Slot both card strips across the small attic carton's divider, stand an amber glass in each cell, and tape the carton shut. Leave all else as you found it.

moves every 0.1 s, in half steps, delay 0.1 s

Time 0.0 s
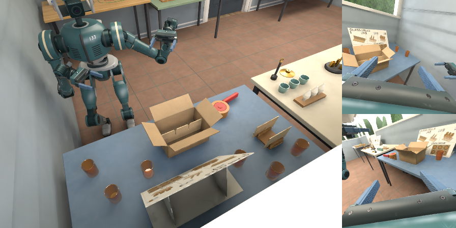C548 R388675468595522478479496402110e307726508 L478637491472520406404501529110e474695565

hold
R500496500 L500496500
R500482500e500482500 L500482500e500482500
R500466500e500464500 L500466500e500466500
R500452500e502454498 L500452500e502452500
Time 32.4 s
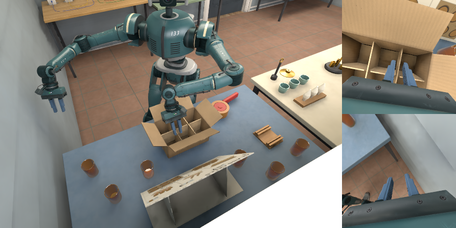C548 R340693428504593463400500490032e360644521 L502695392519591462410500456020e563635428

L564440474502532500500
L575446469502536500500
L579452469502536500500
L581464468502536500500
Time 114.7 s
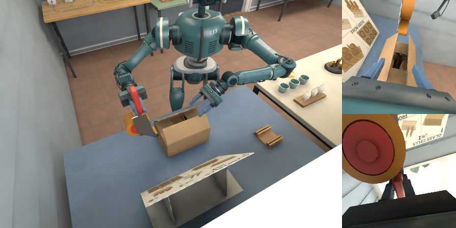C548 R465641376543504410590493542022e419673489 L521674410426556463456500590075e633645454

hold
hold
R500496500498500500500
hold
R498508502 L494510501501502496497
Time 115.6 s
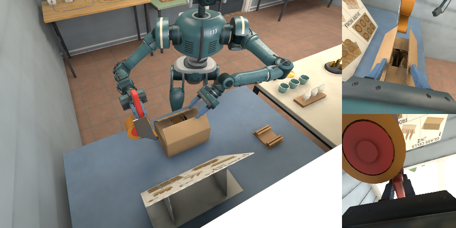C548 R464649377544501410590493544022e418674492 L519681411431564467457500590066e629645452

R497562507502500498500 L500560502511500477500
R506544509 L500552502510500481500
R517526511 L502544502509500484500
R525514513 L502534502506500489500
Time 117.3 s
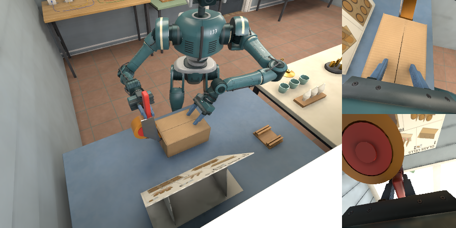C548 R471653382543501410590499543022e422682497 L519693411444578473457500590059e621645448

R527472513498498500500
R532480516498498500500
R538488516498498502500
R543496519499500506500
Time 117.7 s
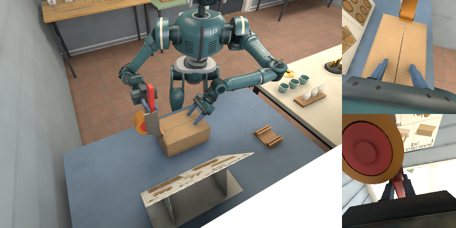C548 R476647384543501410590505543022e424682494 L519693411444578473457500590059e621645448

R550500522499498504500
R552504523499498504500
R550508522497500507500
R545506519496500511500
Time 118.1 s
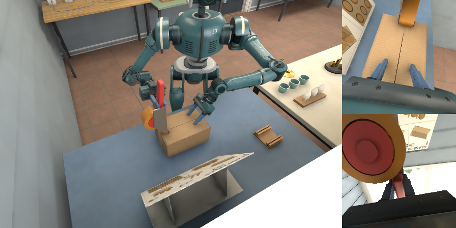C548 R486646389543500410589512543021e429686493 L519693411444578473457500590059e621645448

R538506516496498511500
R524506509
R511506502500500502500
hold
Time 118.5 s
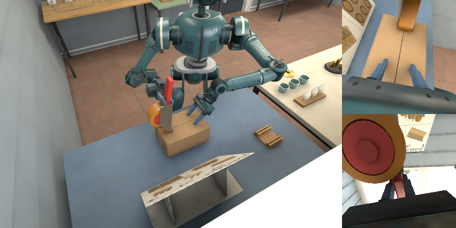C548 R492646392544500410589518543022e433689492 L519693411444578473457500590059e621645448

hold
R520508508499500506500 L505496497500502498460
R543510519496500511500 L510482492498506500460e511484502
R557512527493500516500 L514478487491516506460
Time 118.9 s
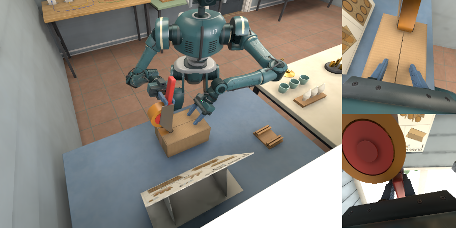C548 R494646393543500410588521542022e434690492 L519692410444578473458501591053e621645448

R562514530494500518500 L515488486488524511460
R564516529494500518500 L518498488486530513461
R566516529495498515500 L518500488485532516500
R566516529495498515500 L518500488485530516500
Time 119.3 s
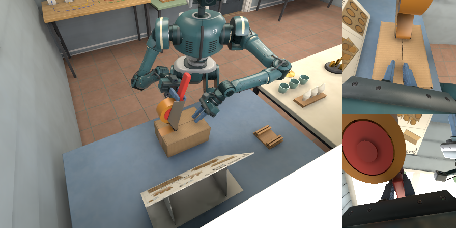C548 R507646400543500410585536540022e442694490 L523690408433571478475506597017e626645450

R564516529495500515500 L520500488485530514500
R564518529495500515500 L520500489485530514500
R566520529495498515500 L520500489485532514500
R566522529495498513500 L518500490485532514500
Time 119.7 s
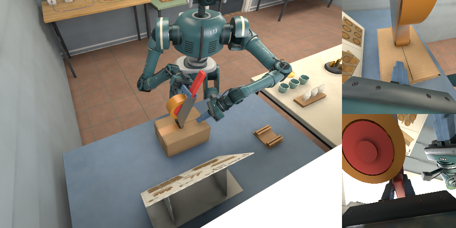C548 R520648406542500409579549537022e450698489 L527690405422562487495515599000e631651454

R564524529497500513500 L518500490485530514500
R564526529497500513500 L521500491485530514500
R564526529497500513500 L521500491485532514500
R564528529496498511500 L520500489485530516500
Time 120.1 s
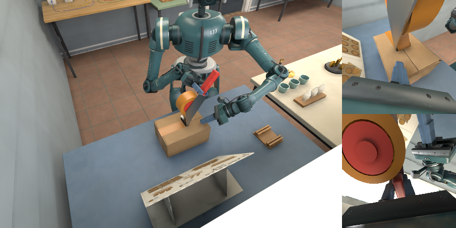C548 R533651412542499409572561533022e460701489 L531689403415553498515526595000e631658457

R564528529498498511500 L518500490485528516500
R564528529498500511500 L517502492486524511500
R564526529498500511500 L511506496490518508500
R564526529496498511500 L508518498495512505500
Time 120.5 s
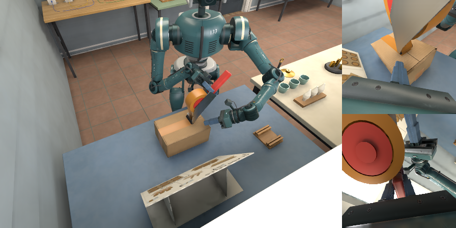C548 R546654418542499409564571529022e469704491 L535689402411545510529538588000e628663457

R564526529496498511500 L504526499
R557524527498500511500 L500518498
R550522524500500508500
R541520518499498506500
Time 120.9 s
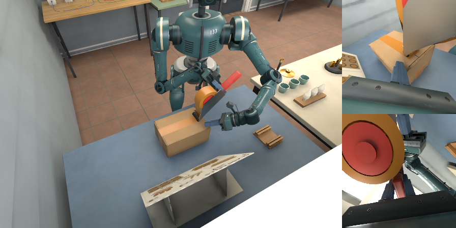C548 R558658424542499409556579525022e478705493 L536692402411543513532540586000e626665457

R534518515499498504500
R529518512499500504500
R529518512501500504500
R529518512501498504500
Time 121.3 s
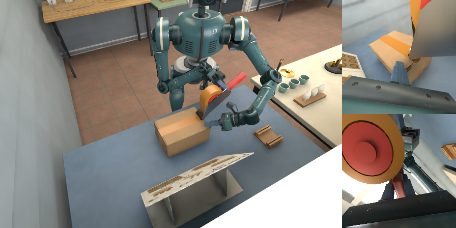C548 R564660427542499409550584522022e482705494 L535692401411543513532540586000e625665457

R527520513499498504500
R521522510499500504500
R516524507501500504500
R511526502499500506500
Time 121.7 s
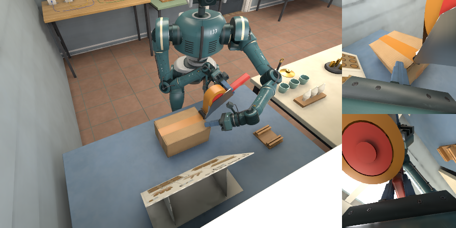C548 R570663430542499409545587521021e485705495 L535692401410543513532540586000e625665457

R508526500498500509500
R506528501498500509500
R506530501498500509500
R502534498497500507500
